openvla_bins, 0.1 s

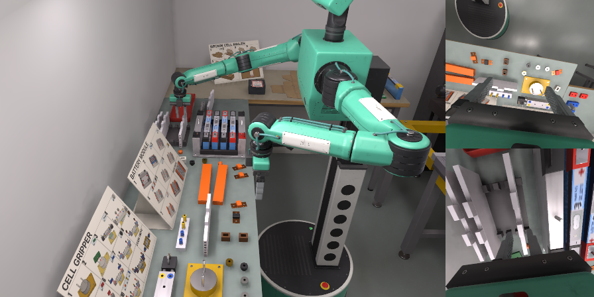R -228 -182 1910, -1 83 56, 100 3 -3, 29. L 114 113 1114, -1 83 55, -3 55 -83, 110. Base. Camera 1056, 1 -84 -55

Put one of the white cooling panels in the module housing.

128 134 132 128 128 128 67 128 128 128 128 128 128 255 128 128 128
